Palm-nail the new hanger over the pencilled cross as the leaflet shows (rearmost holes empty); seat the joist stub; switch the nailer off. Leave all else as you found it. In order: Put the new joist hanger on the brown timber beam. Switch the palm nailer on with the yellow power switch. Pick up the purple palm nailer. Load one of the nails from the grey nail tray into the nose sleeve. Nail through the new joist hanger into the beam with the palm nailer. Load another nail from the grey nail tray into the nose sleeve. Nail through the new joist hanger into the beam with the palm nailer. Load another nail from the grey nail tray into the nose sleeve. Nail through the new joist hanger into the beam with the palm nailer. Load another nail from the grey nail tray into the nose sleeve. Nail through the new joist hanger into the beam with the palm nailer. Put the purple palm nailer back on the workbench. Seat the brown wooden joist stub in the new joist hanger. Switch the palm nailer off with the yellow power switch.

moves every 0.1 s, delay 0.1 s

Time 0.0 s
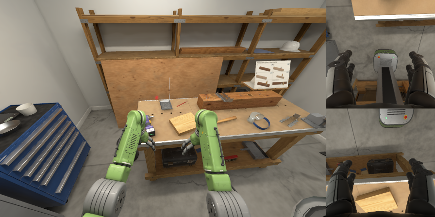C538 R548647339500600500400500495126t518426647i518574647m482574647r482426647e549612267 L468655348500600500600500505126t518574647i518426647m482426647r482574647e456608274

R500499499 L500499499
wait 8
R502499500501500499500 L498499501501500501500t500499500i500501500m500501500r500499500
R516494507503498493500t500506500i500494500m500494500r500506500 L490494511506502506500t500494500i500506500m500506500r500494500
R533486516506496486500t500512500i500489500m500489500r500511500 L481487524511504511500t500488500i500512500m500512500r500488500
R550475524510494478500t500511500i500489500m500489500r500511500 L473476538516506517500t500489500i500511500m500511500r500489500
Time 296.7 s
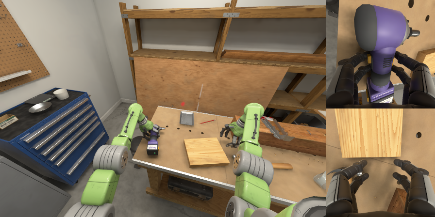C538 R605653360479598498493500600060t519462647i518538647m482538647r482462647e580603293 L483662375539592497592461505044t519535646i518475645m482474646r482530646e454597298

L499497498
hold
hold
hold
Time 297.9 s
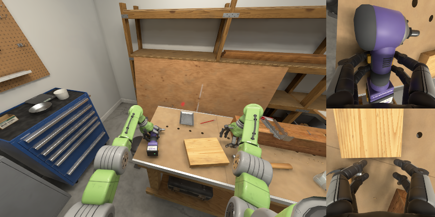C538 R605654360479598499493500600060t519462647i518538647m482538647r482462647e580603294 L483665375539592498592461504044t519535646i518475646m482473646r482529646e454599299

L499499498
L498500498
L498500498
L498500498
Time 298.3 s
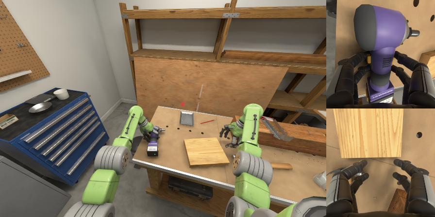C538 R605654360479598499493500600060t519462647i518538647m482538647r482462647e580603294 L483666375539592498592461504044t519535646i518475646m482473646r482529646e454599299

L499501498
L499501498
L499503498
L498495498
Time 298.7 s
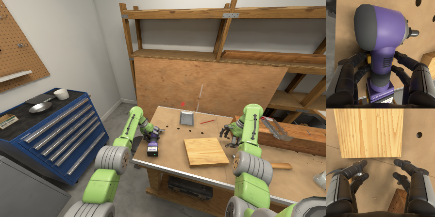C538 R605654360479598499493500600060t519462647i518538647m482538647r482462647e580603294 L483668376539592498592461504044t519535646i518475645m482473646r482529646e454600300

hold
hold
hold
hold
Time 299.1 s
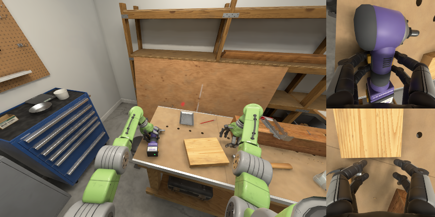C538 R605654360479598499493500600060t519462647i518538647m482538647r482462647e580603294 L483667376539592498592462504044t519535646i518475645m482473646r482529646e454599300

hold
L500499498t500483496i500524491m500525491r500474491
Lt500497499i500505499m500505499r500495499
Lt500501500i500499500m500499500r500501500
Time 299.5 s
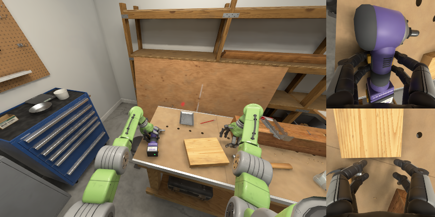C538 R605654360479598499493500600060t519462647i518538647m482538647r482462647e580603294 L483668376539592498592461504045t519535646i518475645m482473646r482529646e454600300

Lt500501500m500499500r500501500
Lt500501500i500499500m500499500r500502500
Lm500499500r500502500
Lt500504499i500491500m500491500r500510500
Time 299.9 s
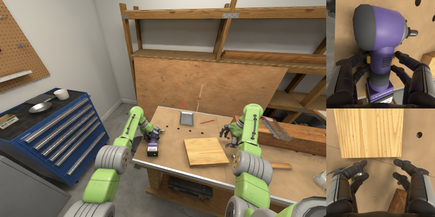C538 R605654360479598499493500600060t519462647i518538647m482538647r482462647e580603294 L483667376539592498592461504053t519540647i518471646m482469646r482531646e454599300

Lt500511500i500481500m500482500r500516500
Lt500511500m500486500r500513500
Lt500506500i500491500m500493500r500507500
Lt500498500i500495500m500498500
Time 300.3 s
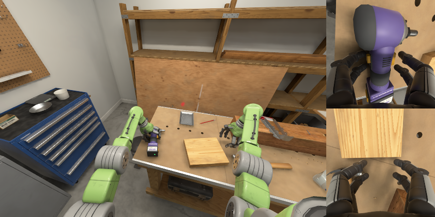C538 R605654360479598499493500600060t519462647i518538647m482538647r482462647e580603294 L483667376539592498592461504073t519548646i518459646m482458646r482542646e454599300

Lt500495500i500496501m500498500
Li500495501
hold
Lt500499500m500499500
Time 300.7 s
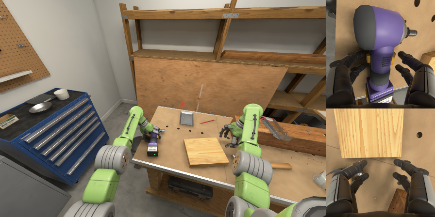C538 R605654360479598499493500600060t519462647i518538647m482538647r482462647e580603295 L483667376539592498592461504075t519547646i518456646m482454646r482546646e454599300

Li500494500m500500501
L498500498
L497496498i500493500
L495491498e498502500
L492484498i500498500
L489476498i500503500m500500499
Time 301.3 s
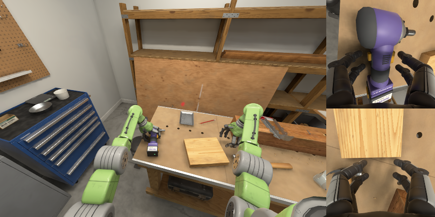C538 R605653360479598499493500600060t519462647i518538647m482538647r482462647e580603294 L482664376539592498592461504080t519546646i518450647m482454647r482546646e454599300

L487466499
L488461499501501500500t500496500i500504500m500503499r500495500
L493456497501503500500t500495500i500505500m500505500
L501460495502507501500t500495500i500505500m500505500r500495500
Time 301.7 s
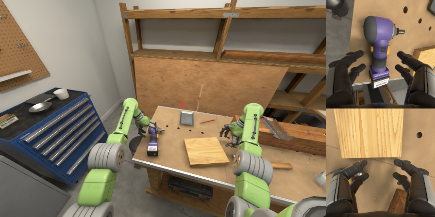C538 R605653360479598499493500600060t519462647i518538647m482538647r482462647e580603295 L478650376539592499592461503075t519544646i518454646m482455646r482544646e452593299

L511476493505512502500t500495500i500505500m500505500r500495500
L519492491506516502500i500505500m500504500
L521498490507518502500m500504500r500496500
L521498491507518501500t500493499i500511499m500511499r500489499
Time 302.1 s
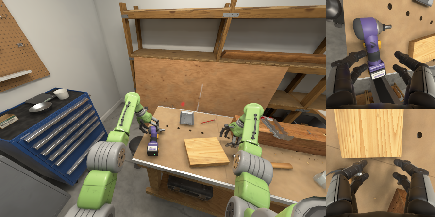C538 R605653360479598499493500600060t519462647i518538647m482538647r482462647e580603295 L483641374536593499592464483063t519539646i518460646m482461646r482539646e454589297

L521498490507518501500t500499500i500502500m500501500r500500501
L521498490507518502500r500503500
L521498490506517502500t500503501
L521498490506517502500r500502500
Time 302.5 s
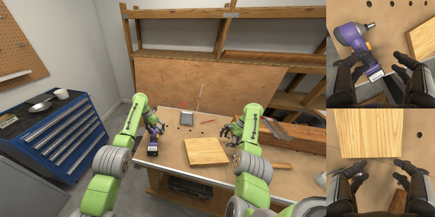C538 R605653360479598499493500600060t519462647i518538647m482538647r482462647e580603295 L491641370534594500586469459057t519536646i518464646m482464646r482536647e459591294

L521498490506518502500
L521498491506518502500
L521498491506517501500
L521498490506517502500
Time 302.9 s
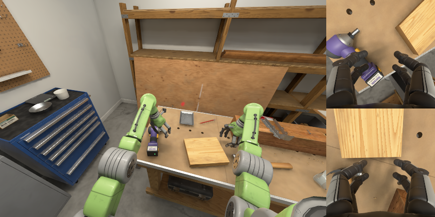C538 R605653360479598499493500600060t519462647i518538647m482538647r482462647e580603295 L502640367530595500571477433059t519538647i518463646m482463646r482538647e463592292

L521498490506518502500
L521498490506518502500
L521498490506518502500
L521499490505517502500
